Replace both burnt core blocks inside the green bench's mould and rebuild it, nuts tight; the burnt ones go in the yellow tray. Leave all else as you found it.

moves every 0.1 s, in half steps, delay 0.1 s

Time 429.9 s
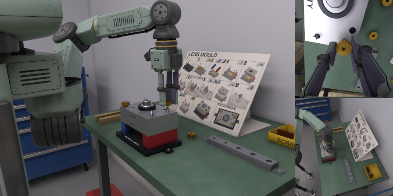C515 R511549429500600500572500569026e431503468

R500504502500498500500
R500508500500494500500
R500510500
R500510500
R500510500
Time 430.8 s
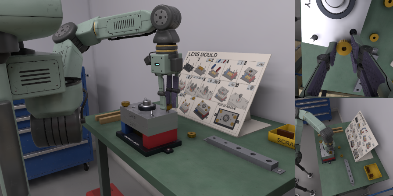C515 R511553429500600500570500571026e430504468

hold
R502500500500548500500
R502500500500598500500e535562542
R502500500500624500500
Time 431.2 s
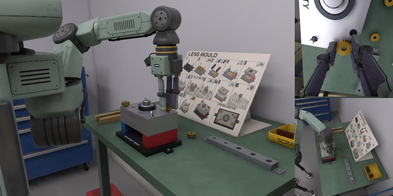C515 R511553429500600500584500554026e433509472

R502500500498626500500
R502500500498626500500e534556526
R502500500498626500500e517528511
R502502500500626500500e504508504
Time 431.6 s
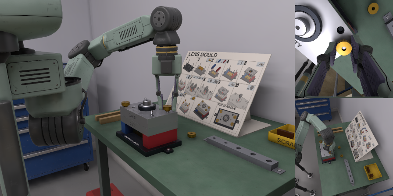C515 R511553429500600500595500468026e440520477

R500502500498626500500e502506502
R500502500498626500500e502506502
R500502500498624500500e500504502
R500502500498626500500e500500500
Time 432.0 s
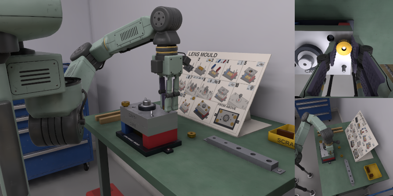C515 R511553429500600500534500406026e441521478

R500502500498626500500e498500500
R500502500498626500500e498500500
R500502500498624500500e498500500
R500502500498624500500e500502500
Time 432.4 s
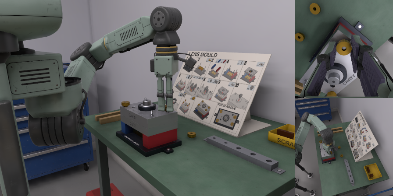C515 R511553429500600501447501415026e440520478

R500502500498626500500e502504500
R500502500498626502500e502504502
R500502500500624502500e504504502
R500502500500624500500e502502500
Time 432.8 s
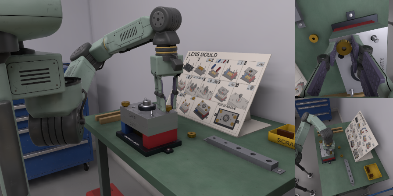C515 R511553429500600500401500489026e441521478

R500502500500624500500e500498498
R500502500500626502500e498494498
R500502500500624502500e500496498
R500502500500624500500e500500500
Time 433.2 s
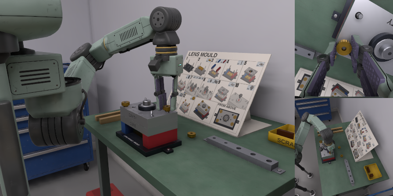C515 R511553429500600500430500571026e440521478

R502502500500624500500e508510503
R502502500500626500500e508510503
R502502500500616500500e519526509
R502502500500576500500
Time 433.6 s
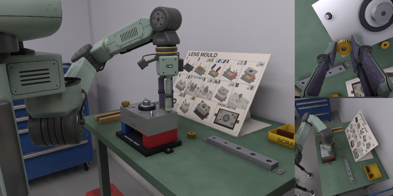C515 R511553429500600500511500599026e442524479

hold
R502502500500504500500
hold
R500500500
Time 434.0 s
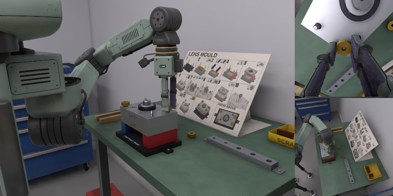C515 R511553429500600500533500594026e444526479

hold
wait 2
R500500500500500500510
R500500500500500500508
hold
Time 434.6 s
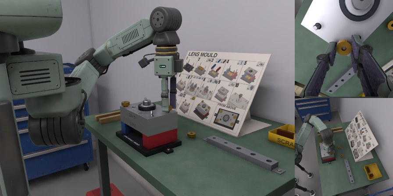C515 R511553429500600500533500594032e444526479

hold
R500500500500496500500
R502502500500458500500
R502502500500412500500e464446481
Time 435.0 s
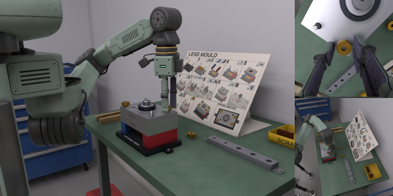C515 R511553429500600500523500597034e443524479

R500500500500382500500
R498498500500376500500
R500500500500376500500e470454476
R500500500500378500500e487482491
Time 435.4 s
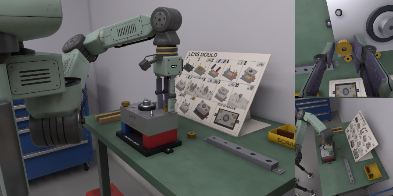C515 R511553429500600500440500580034e434511473

R500500500500378498500e498500500
R500500500500374500500e500502502
R500500500500376500500e500500500
R500500500502378500500e498496498
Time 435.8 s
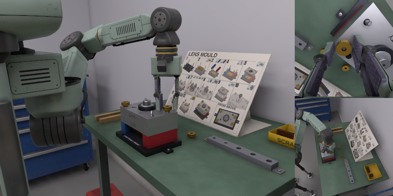C515 R511553429500600500400500503034e434511473

R500498500502376500500e502504502
R500500500500376500500e502506502
R500500500500374500500e500502500
R500500500500374500500e498496498
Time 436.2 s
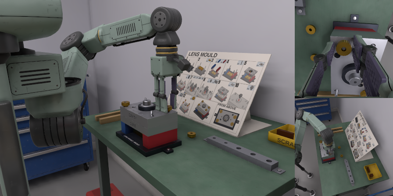C515 R511553429500600500435500424034e434511473

R500498500500376500500e498496498
R500500502500376500500e498498498
R500500500500372500500e500500500
R500500500502374500500e504504504
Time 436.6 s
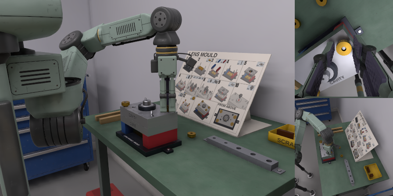C515 R511553429500600500519500402034e434510472

R500500500502374500500e504504504
R500500500500376500500e502502500
R500500500500378500500e500500498
R500500500500378500489e498496496
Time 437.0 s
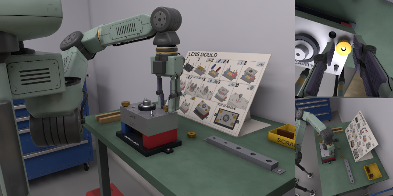C515 R511553429500600500589500454034e434511473

R500500500500416500500e498496498
R500500500500464500500
hold
R502500500500504500500
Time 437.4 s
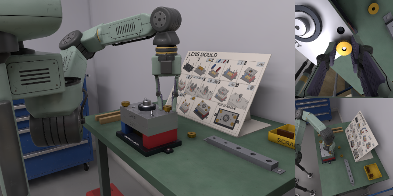C515 R510553429500600500600500491026e433510472

R502500500500542500500
R502500500500588500495
R502500500500618500500
R502500500498626500500e534554524
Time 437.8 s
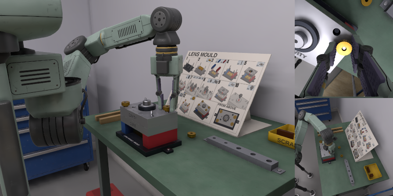C515 R511553429500600501582501443026e439518476

R502500500498628500500e515526511
R502500498498626500500e502504502
R502500498498626500500e498500500
R500500498498624500500e500504502
